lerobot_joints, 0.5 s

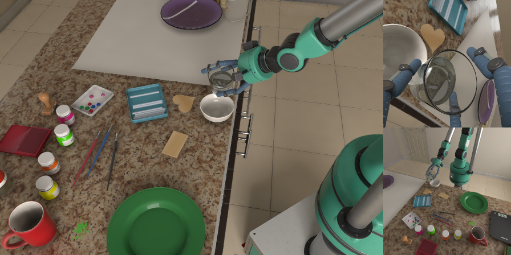R joints -29 -18 35 128 -1 -15 63, 546 289 126, 67 38 -65, 27 68 68, 94. Torso joints 149. Camera -124 759 864, 55 -31 -77, -50 -86 -2
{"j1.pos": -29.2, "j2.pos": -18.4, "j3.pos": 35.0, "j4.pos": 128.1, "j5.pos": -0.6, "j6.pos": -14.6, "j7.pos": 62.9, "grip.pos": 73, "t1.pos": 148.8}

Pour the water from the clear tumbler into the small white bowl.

{"j1.pos": -29.2, "j2.pos": -18.5, "j3.pos": 34.9, "j4.pos": 128.2, "j5.pos": -0.3, "j6.pos": -14.4, "j7.pos": 62.5, "grip.pos": 58, "t1.pos": 148.9}
